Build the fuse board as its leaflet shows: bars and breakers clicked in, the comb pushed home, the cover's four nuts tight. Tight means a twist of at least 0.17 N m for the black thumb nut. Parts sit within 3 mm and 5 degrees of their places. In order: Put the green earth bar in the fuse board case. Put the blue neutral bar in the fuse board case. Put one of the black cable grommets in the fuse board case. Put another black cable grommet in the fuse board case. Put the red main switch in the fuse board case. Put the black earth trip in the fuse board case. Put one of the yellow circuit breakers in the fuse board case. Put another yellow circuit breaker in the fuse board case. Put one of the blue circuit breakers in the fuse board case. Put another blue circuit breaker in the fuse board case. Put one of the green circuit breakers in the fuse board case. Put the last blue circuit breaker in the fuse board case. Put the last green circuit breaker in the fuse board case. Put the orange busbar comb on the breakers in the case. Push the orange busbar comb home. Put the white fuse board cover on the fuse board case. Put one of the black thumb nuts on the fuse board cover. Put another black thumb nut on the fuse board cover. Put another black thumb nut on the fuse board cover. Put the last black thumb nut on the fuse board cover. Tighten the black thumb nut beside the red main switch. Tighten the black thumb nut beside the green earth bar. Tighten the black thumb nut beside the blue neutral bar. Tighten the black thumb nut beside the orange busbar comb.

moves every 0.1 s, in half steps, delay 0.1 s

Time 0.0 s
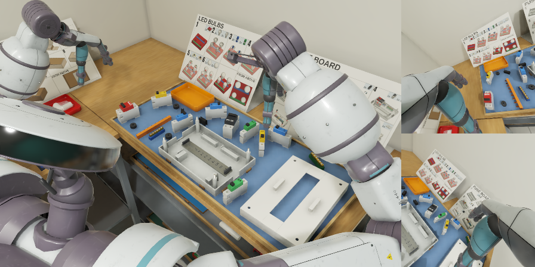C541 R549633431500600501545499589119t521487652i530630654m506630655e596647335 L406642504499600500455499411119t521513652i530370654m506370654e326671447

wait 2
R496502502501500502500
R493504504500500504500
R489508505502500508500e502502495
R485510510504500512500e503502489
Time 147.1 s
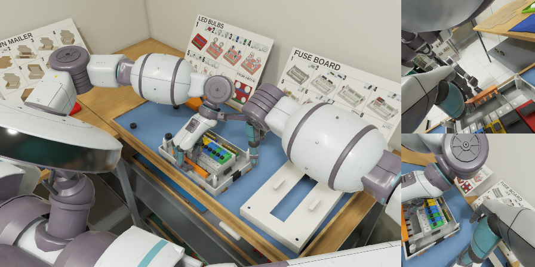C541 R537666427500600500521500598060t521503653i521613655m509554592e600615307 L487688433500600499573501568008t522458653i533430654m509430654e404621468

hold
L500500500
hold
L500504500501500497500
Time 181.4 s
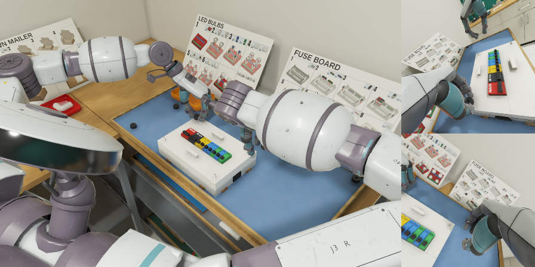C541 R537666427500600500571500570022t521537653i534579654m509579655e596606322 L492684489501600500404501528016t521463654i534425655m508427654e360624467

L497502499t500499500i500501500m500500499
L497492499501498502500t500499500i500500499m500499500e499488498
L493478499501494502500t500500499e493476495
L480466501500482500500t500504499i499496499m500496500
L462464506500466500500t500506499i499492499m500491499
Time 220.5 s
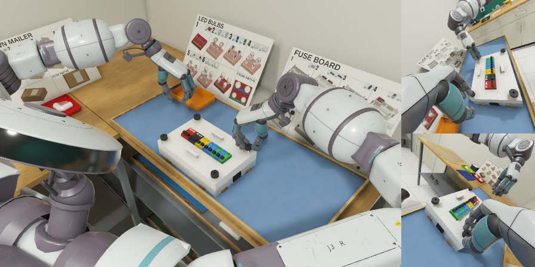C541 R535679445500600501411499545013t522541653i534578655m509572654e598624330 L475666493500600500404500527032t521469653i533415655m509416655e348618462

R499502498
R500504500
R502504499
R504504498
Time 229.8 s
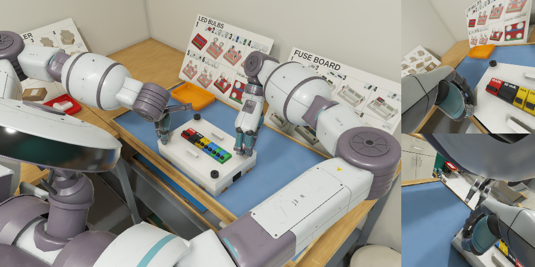C541 R535682445500600501448501414022t522537653i533579654m509580654e582626367 L464684462499600500523500403018t521462653i534424655m509424655e362606464

Lt502483495i499507497m499507496
R499500498500508500500 L500500500500508500500t501487496i499506498m500506498
R499498498500544500500i499495499m500496499e518496473 L498498501500542500500t502487496e449502488
R497498499502580499500 L498496501500580500500t502486496m500506498
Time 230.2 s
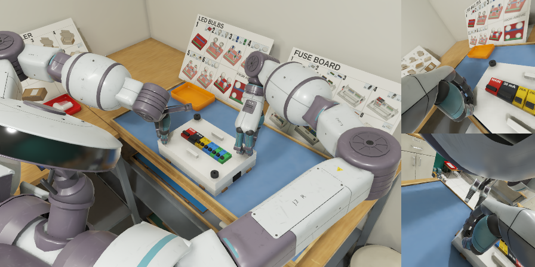C541 R535682445500600501446501416016t521540652i533576653m508577653e582626367 L464684462499600500521500402015t521460652i533425654m509425654e362606464

R499496498502600499500t502514496i499494499m500495499e545502421 L498496501499598498500t502485496i499506498e380526467
R499498498501604502500t502515496i499493498e546500409 L499496503499602498500t501484495i499507498
R497498499502604504500e544496401 L499496503501598497500
R497498499502604504500m500495498 L499496503500590496500
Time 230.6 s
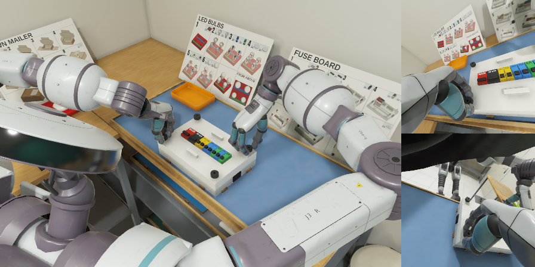C541 R535682445502600500403502475015t522540652i533576654m508576653e592625348 L464684462497600500449499414015t522460652i533424654m509425654e336612456

R497498499504602503500e533486398 L500496504498582496500e435524470
R497498499504598503500 L502498504498574496500
R498498501504590503500e518472417 L501498502498570496500e475512486
R498498501504582503500 L501498502499568498500
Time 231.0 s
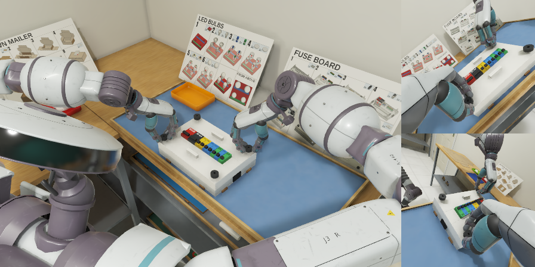C541 R535682444502600500412502547015t522540653i533576654m509575653e598621329 L463684462498600502410499457015t522460652i533425654m509425654e326616451

R501498502504574500500 L501498502497566499500
R501498502504570500500e500464462 L503498501497566499500
R501498502503566501500 L503498501497568499500e520532517
R502498504503564501500e497476486 L502498499498572501500
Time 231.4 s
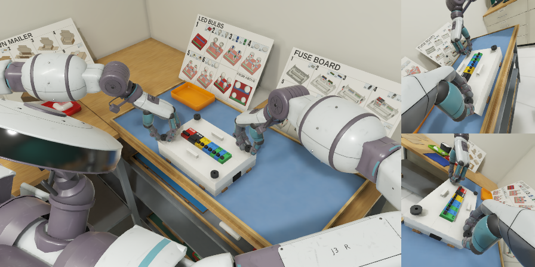C541 R535682444501600500444501583015t522540653i533576654m509575653e598616322 L463684462499600502400499499015t522460652i534425654m509425654e326618452

R502498504502564499500e504510494 L502498499498578501500
R504498503502566499500 L504498498498584501500
R504498503502572499500e498510521 L504498500498592501500
R501498502501578497500 L503498501499598503500
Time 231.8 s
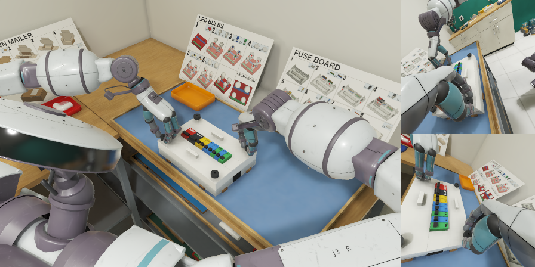C541 R535682444500600500488500599015t522540653i533576654m509575653e598615321 L464684462501600502415500553015t522460652i534425654m509425654e334624457

R503500501501584497500 L503500501500600504500e602510540
R503498501500590496500 L503500501500600504500
R500498500498596496500 L502500499500600504500t500485496e608490530
R500500500498600496500e461476608 L502500499500602504500e607478524
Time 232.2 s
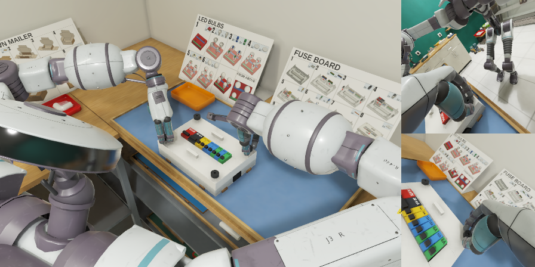C541 R534682444499600501547500588015t522540653i533576654m509576653e596613331 L464684462502600501472500596015t522460652i534424654m509425654e352628465

R502500499498604496500e448464614 L502500499503604505500
R500502500498604496500t502514496m500496499e445468612 L502502499503602505500t500487496i499507498e592482513
R500502500495574496500t501507498i500497499m500498499 L502502499503574505500t500494498i499503499m500503499e564474506
R502502499495532496500t500499500i500501500m500501500 L502500499503534505500t501500500i500499500m500499500e531468500
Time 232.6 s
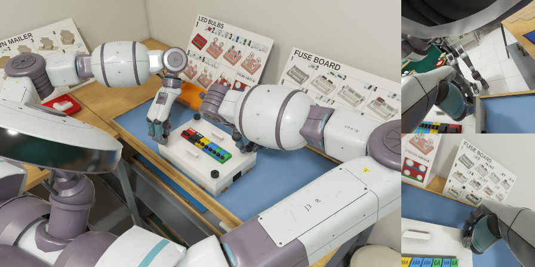C541 R534682444499600502597500525015t521541653i533576654m509576653e585607356 L464684462502600499551500586015t522460653i534424654m509425654e374623469

R502500499496480497500 L500500500502478504500t500501500e493464495
R501498497497432499500m500501500e528500441 L500498500501428502500m500499500e452476493
R503498496499404498500t500499500i500501500m500501500 L498496501500402500500t499501500i500499500m500499500
R503496496500396500500t500499500i500502500m500502500e547522390 L498496501500396500500t500502500i500498500m500498500
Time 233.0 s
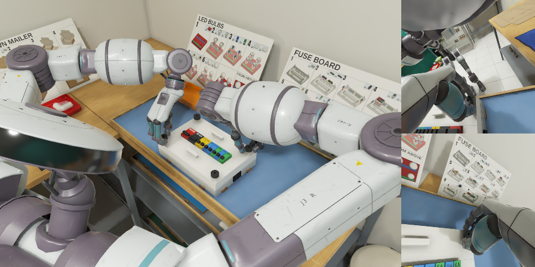C541 R534682444500600500592500540019t522538653i534577654m509577653e587607351 L464684462500600500537500593018t522462653i534423654m509423654e371618468

R504498498500398500500t499494500i500506500m500506500 L498498501500394500500t500506500i500494500m500494500
R504498500501402502500t500493500i500507500m500507501e534524399 L497496499499394498500t500508500i500493500m500492500
R504500500501408502500 L497498499500394496500t500505500
R504498500502414504500i500502501 L497498499500396496500
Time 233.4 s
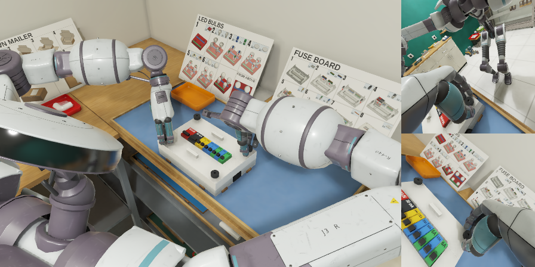C541 R535682444502600499533500594031t521532653i534584654m509584654e597612327 L464684462499600501453499588032t521469653i534416655m509416654e346620462

R503500501502422504500t500499500e513522451 L497500499500402496500e407486460
R504502500502430504500 L499498498500408496500
R502502499501434502500m501501500 L499498498500416496500e441470463
R502502499501436502500 L498500501500424496500
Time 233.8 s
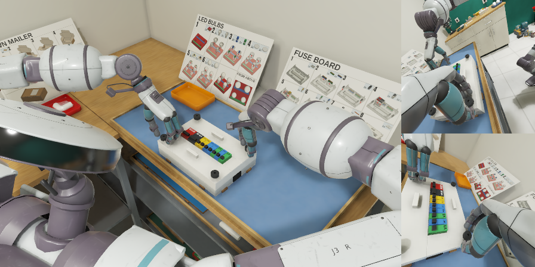C541 R535681444502600500478500598034t522531653i534585655m509585654e599616320 L464684462499600501407498537034t521469653i534415655m509415654e331615454

R501500502501434502500m500501500 L498500501501430497500
R501500502499432503500e503546519 L500500500501434497500e481488485
R501500502498428501500 L502500499501438497500e486498491
R501502502498424501500 L500500500501438497500e494510496
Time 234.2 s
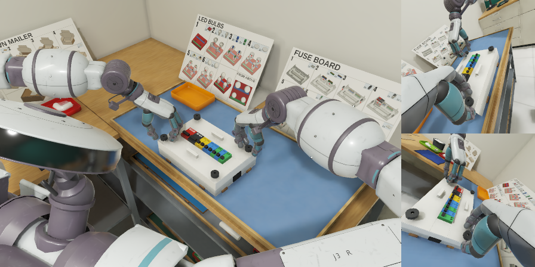C541 R535681444501600502435500576034t522531653i534585655m509586654e599624324 L464683462499600500401499487034t521470653i534415655m509415654e326612451

R500504500498416501500 L497502499502434499500e503526505
R499500503498406501500 L500498500502428499500
R501500502498400501500e474520594 L500500500502422499500e533518521
R501502502496396502500 L500500500502416499500e554518531
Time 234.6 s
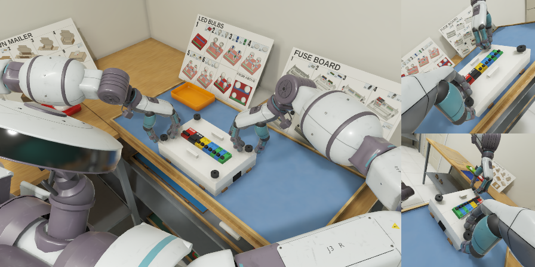C541 R535681444501600502405500531034t522531653i534585655m509586654e597629334 L464684462499600500415499447034t521470653i534415655m509415654e327615452

R501502502497396499500t500503500i500496500m500497500 L499500498503410501500t500498500i500503500m500503500
R499500503497396499500t500506500i500492500m500494500e455500604 L501498497503404501500t500494500i500506500m500506500e602478540
R498502501496396497500t500509500i500494499m500491500 L503500496503398501500t500491500i500509500m500509500
R498502501496396497500t500509500i500494499m500495500e452490590 L504500498503396501500t500491500i500505500m500505500e628474540
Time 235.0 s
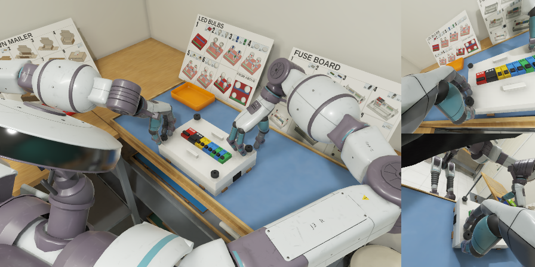C541 R535682445499600503414501449025t522535653i534579655m509581654e588631359 L463684462500600499474499403026t522466653i534419655m509419654e347614461

R498504501496414497500t500503500i500495500m500495500e459476568 L504502498502414504500t500498500i500505500m500505500
R498500501496454497500t500500499i500501500m501500500 L503500501503454505500i499501500m500501500
Rt500506498i499499499m500497499 Lt502493498i499504499m500503499
Rt500513496i499496498m500495497 Lt502486496i499505498m500505497
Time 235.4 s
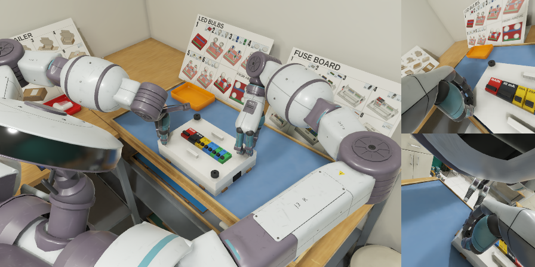C541 R535682445499600501447501415018t523538653i534576655m509577655e583628367 L464684462500600499522499402019t521463653i534424655m509424655e360612465

Rt500512497m499496498 Lt502487496
R498498501500518500500t500513496m499495498 L500498500500518500500t502486496i499507498m500506498
R498498501500558500500t500514496i499495499e524504463 L498496501500558500500t502485496i499508498m499506498
R499498498500590500500t500514496m500494498 L498496501500588500500t502484496m499507498e391518473
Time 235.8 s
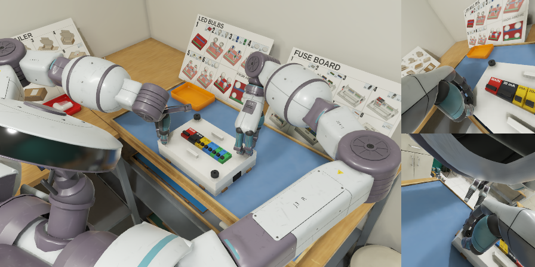C541 R535682445500600501443501418016t523540652i533575654m508576654e583628366 L464684462498600500517500402015t521461652i534424654m509425653e360612465

R499496498503600501500t500514496i499493498m500494498 L498496501499600498500t502486496i499507498m500505498
R499498498503602501500t501515496m500493498e544500406 L499496503501600497500t501485496i498508498m500506498e382522455
R497498499502604504500i499493498 L499498503500594496500
R500496500504602503500e537490398 L499496503498588496500
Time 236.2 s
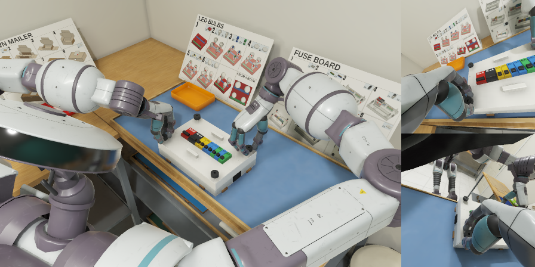C541 R535682445502600500404502474015t522540652i534575654m508576654e591628351 L463684462497600500451499413015t521460653i534425655m509426654e338616458

R500498500504600503500 L499498503498582496500i499508497
R500498500504596503500e523478409 L499498503498576496500
R500498500504590503500 L500498500499570498500
R500498500504580500500e509468439 L500498500497568499500e491508496
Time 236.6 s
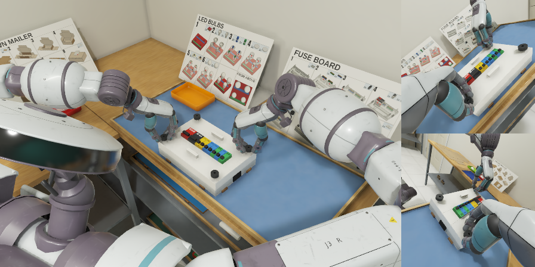C541 R535682444501600500415501553014t523540653i534575654m509575654e598623328 L463684462498600502407499463014t521460653i534425655m508426654e325621452

R501498502504572500500 L500500500497566499500
R501498502503566501500 L502500499497566499500
R503498501503564501500e497468481 L502498499497568499500e523514518
R504498503502564499500e499480489 L502498499498572501500
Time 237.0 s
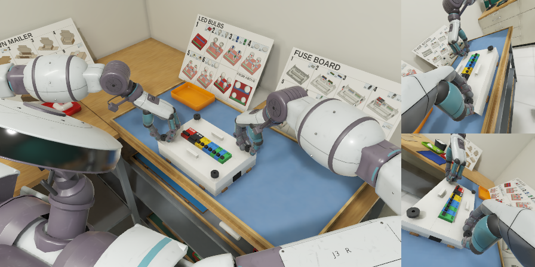C541 R535682444501600500448500586014t523540653i534575654m509575654e599619322 L463684462499600502400499505014t521460653i534425654m508426654e326623453

R504498503502564499500 L502498499498580501500
R504498503502568499500 L502500499498586501500
R503498501501572497500 L502500499499592503500e576518538
R503498501501578497500e488480542 L502500499499596503500e589506538
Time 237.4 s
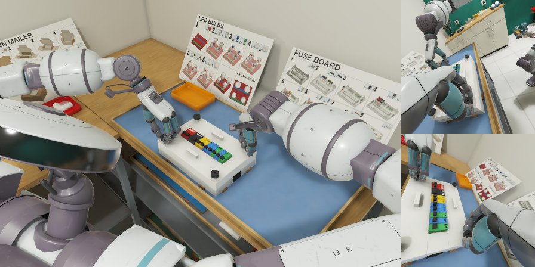C541 R535682444500600501501499600014t523540653i534575654m509575654e598615323 L463684462501600501424500565014t521460653i534425654m508426654e340628460

R503498501499584498500 L502500499499598503500
R503498501499590498500e476470580 L501500502502598504500e600500532
R502500499499596498500t499516495m500495498 L500500500502600504500
R502500499498602496500e457472610 L500500500503602505500e604494523
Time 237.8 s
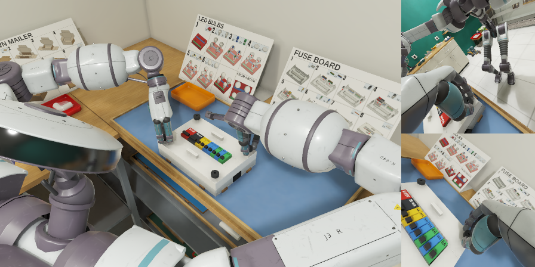C541 R534682444499600501559500580014t523540653i534575654m509575654e594611338 L464684462502600500487500599014t521460653i534425654m508426654e359629467

R500500500496604497500 L500502500503602505500e594488517
R500500500495598496500t499512496i499495498m500496498 L500502500503596505500t501488496i499506498m500504498e583458509
R502502499495562496500t500504499i500498499m500499499 L500502500503562505500t500496499i500502499m500501499e553452502
R501502497495518496500t501500500i500501500m499500500 L500500500505518504500t500501500i500499500m500499500e519456497
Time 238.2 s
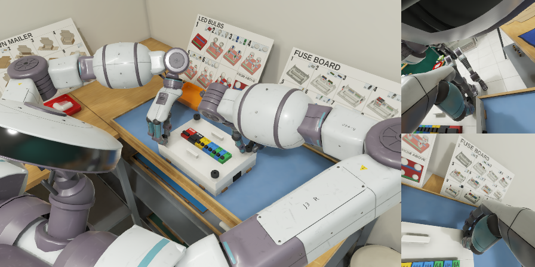C541 R534682445499600502597500522015t521539653i534574654m509575654e585608356 L464684462501600498554501584014t521460653i534425654m508426654e375623469

R501500497496464497500t502500500m500501500 L498498501504462503500e478466493
R501498497497420499500t501500500i500502500 L498498501503420501500t500501500i500499500m500499500
R503498496499400498500i500502500m500501500e546510398 L498496501500400500500m500499500
R503498496500396500500t499498499i500504500m500503500 L498498501499394498500t500503500i500497500m500498500
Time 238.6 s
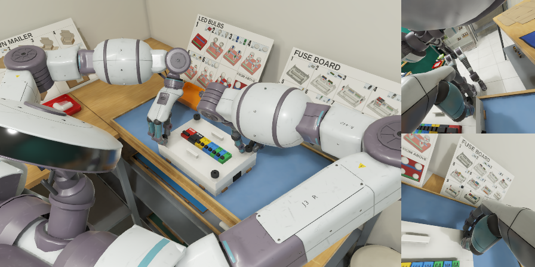C541 R534682445501600500584499554019t523537653i534576654m509576654e591609345 L464684462500600501523500597019t520463653i534423654m508424654e366620467

R504498498501400502500t499494499i500507500m500508500e539526392 L496498502501394497500t501507500i499494500m500492500
R504500498499404503500t498492500i500507501m501508501 L496500500501394497500t501508500i499493500m500491500
R504500498501410502500i500505501 L497498499498394496500t501504500e394496464
R504502498501416502500t499498500m500502500 L498498501500396496500i500497500
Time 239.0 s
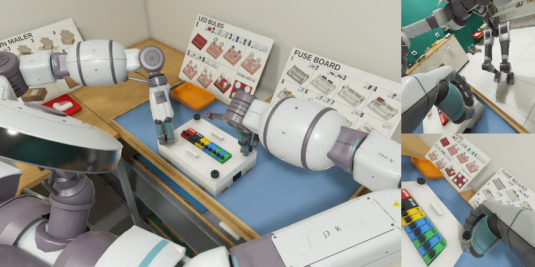C541 R535681445502600500528500596033t522530653i534584654m509584655e597614326 L464684462498600501448498585033t521470653i533416654m508416654e345620461

R502502499501424502500t500501500e510516459 L498498501500402496500e415480458
R503502501500432504500 L499500498500410496500
R502500499500434504500 L500498500500420496500m501500500
R502502499499434503500 L498500501503426496500e456476471
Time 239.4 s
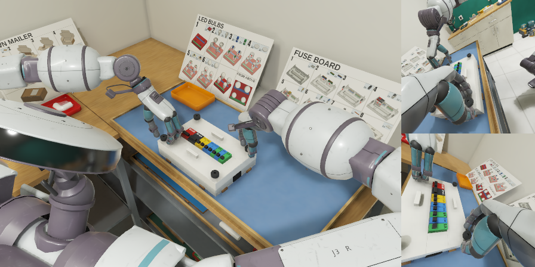C541 R535682445502600501475500597034t522530653i534585655m509585654e599617320 L464684462498600500405498532035t521470653i534414654m508415654e330616454

R500502500499432503500 L498500501503432496500
R498502501499432503500e502550526 L500498500501436497500e481488485
R498504501498428501500i500501500 L500500500502436499500e488508495
R501504502498420501500 L501500502502436499500
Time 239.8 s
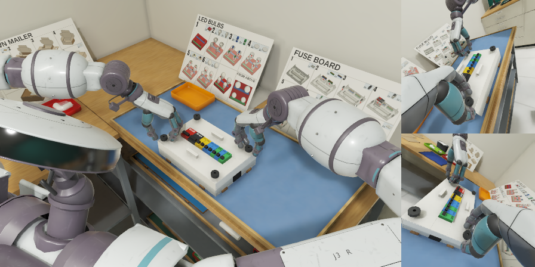C541 R535681444502600502437500577034t522530653i534585655m509585654e599622322 L463684462499600500401499489035t521470653i534414654m509415654e326612451

R501500502498412501500 L501498502504432498500e502522508
R498502501496404502500 L500500500504428498500
R499500503496400502500e472518598 L498500501502422499500
R499502503496400502500i500499500 L500498500502418499500
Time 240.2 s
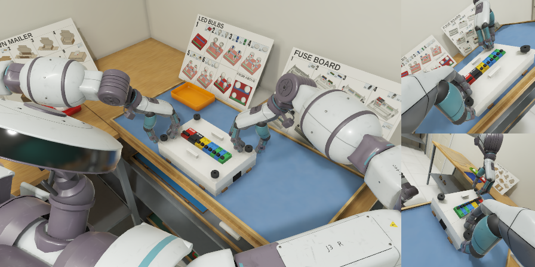C541 R535682444501600502403501526035t522530653i534586655m509585654e597630335 L463684462499600500418499443035t521470653i534414654m509415654e327616452

R498500501497398499500t500503500i500495500m500497500e460502602 L501498497503412501500t500497500i500503500m500503500
R498504501497396499500t500507500i500492500m500493500 L501500497503404501500t500493500i500507500m500506500
R499500503497396499500t500510500i500494500m500490500e453496596 L504500498504398503500t500490500i500509500m500509500e623470543
R496504502496396497500t500509500i500494500m500495500e452478585 L504502500504396503500t500499500i500499500m499500500e634470537
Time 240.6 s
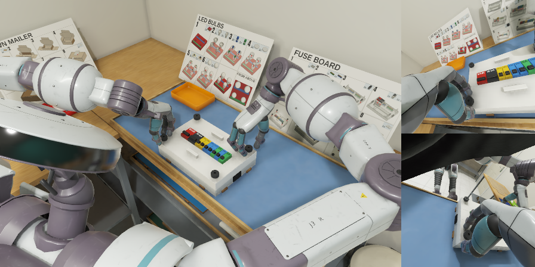C541 R535682445500600503416501446024t522535653i534579655m509580654e587631360 L463684462500600499478499402025t521465653i534419654m509419654e348611461

R498502501496422497500t500503500i500495500m500495500e463464559 L504500500504422503500t500496499i500502499m499502499
R497502499496462497500i499498499m500498499 L502498499504464503500t502489497i499505498m500504498
Rt500508497i499496498m500496498 Lt502483495i499509498m500508497
Rt501515495i499495498m500494497
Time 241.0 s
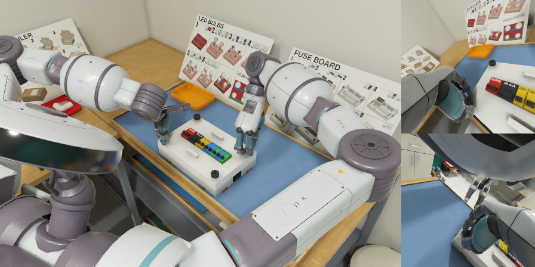C541 R535682445500600501448501415017t522538653i534576654m509576654e582627367 L463684461500600500523500403017t521461652i533422654m509424653e361609464

Rt501517494i499494498m500494497 L502498504501500502500m500504499
R500500500500526500500t500516495i499494498m500493497e510498484 L501498502501526502500i499507498
R500498500501566502500 L501496502500566500500
R499498498501594502500e540502430 L499494503500594500500e388518470
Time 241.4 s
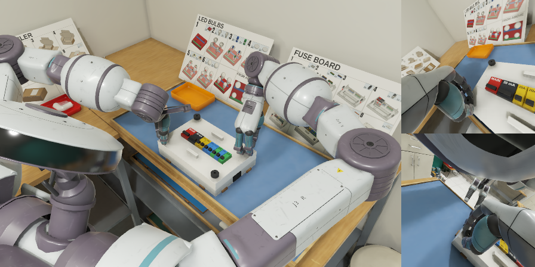C541 R535682445501600501437502423014t522541652i534575654m509576654e585627363 L464684461498600500509500400015t521460652i533423654m509425653e355610463

R499498498501602502500 L499496503499602498500
R499498498502604504500e545496403 L501496502501598497500e387526459
R499498498504604503500 L501496502500594496500
R499498498504604503500e536490396 L501496502500588496500
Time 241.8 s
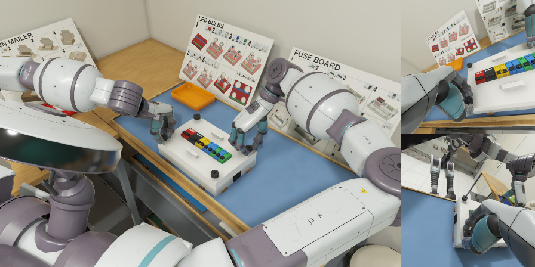C541 R535682445502600500401502487014t522540652i534575654m509576654e594626345 L463684462497600501441499419015t521460652i534423654m509425653e333615455

R498498501504602503500 L501496502498580496500
R498498501504594503500e521474413 L503498501498572496500e466508482
R500498500504586503500 L503498501499568498500
R501498502504578503500 L502498499499568498500
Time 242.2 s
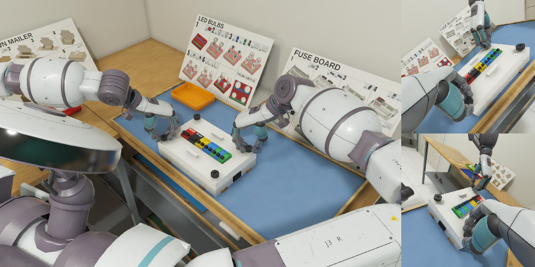C541 R535682444502600500413502549014t522540652i534575654m509575654e598622331 L463684462498600501409499459015t520460652i533423654m509425653e326617452

R501498502504572503500e502464456 L502498499497566499500
R501498502504568500500 L502498499497568499500e516530514
R503498501502564499500 L504498498498572501500
R504498503502564499500e500488491 L504498498498576501500
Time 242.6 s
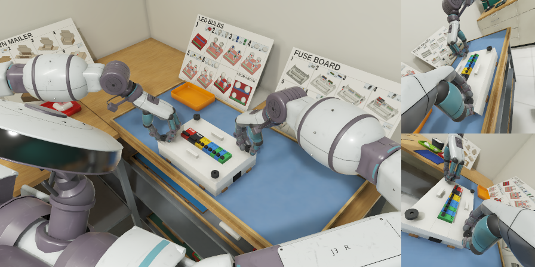C541 R535682444501600500456500590015t522540653i534575654m509575654e598613321 L463684462500600502401500514015t521460652i533423654m509425653e328623454

R504498503502566499500 L504498498499582503500
R504498503502570499500 L504498498499588503500
R504498503502574499500 L502498499499594503500
R503498501502580499500e488482547 L502500499499598503500e595514541
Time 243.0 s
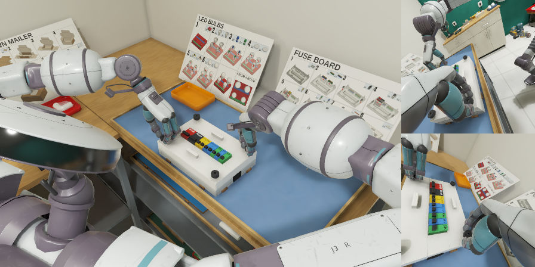C541 R535682444501600500497500600015t522540653i534575654m509575654e598612322 L464684462501600502422500562016t521460652i533423654m509425653e336627459

R504498500499586498500 L502500499500600504500
R502500499499592498500e471470587 L502500499501600506500e609498534
R502500499498598496500 L502500499501602506500e606480527
R502500499498602496500e452470612 L499500498501602506500e600476520
